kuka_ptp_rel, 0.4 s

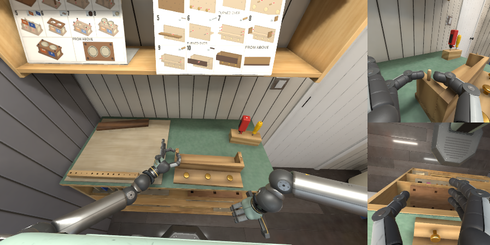R joints 43 66 -89 128 -64 -39 40, 261 -280 901, -1 0 -100, -20 98 1, 83, tips 0 -51 145, 23 50 147, 0 49 147, -23 50 147. L joints 6 37 -58 91 20 19 122, 526 58 974, 75 -66 0, -66 -75 0, 16, tips 0 18 129, 23 -103 129, 0 -16 131, -23 -101 131. Torso joints 917. Base. Head 2 47. Camera 133 2 1644, 68 3 -73, 4 -100 0

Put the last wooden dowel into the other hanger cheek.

R: GRIP(83.2)
L: PTP_REL {A1 -0.14, A2 1.07, A3 0.40, A4 2.51, A5 -0.31, A6 -1.62, A7 -0.05}
L: GRIP(16.1)
